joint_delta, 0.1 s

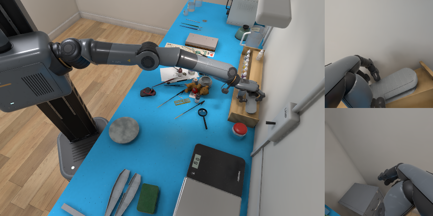R joints -7 90 24 129 -105 45 -79, 512 -191 279, 43 74 -52, 85 -53 -5, 96, tips 17 -13 122, 29 106 123, 6 107 125, -18 107 121. L joints 65 80 -141 22 -145 -14 -39, 450 917 73, 36 28 -89, -46 -78 -43, 19, tips 17 -22 108, 26 -70 109, 6 -45 66, -13 -42 59. Torso joints 522. Camera 777 290 774, -54 24 -81, 41 91 0

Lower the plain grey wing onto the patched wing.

Rt500500500i500500500m500500500r500500500 L503504503507502503492506t500506501i500495500m500501507r500501506
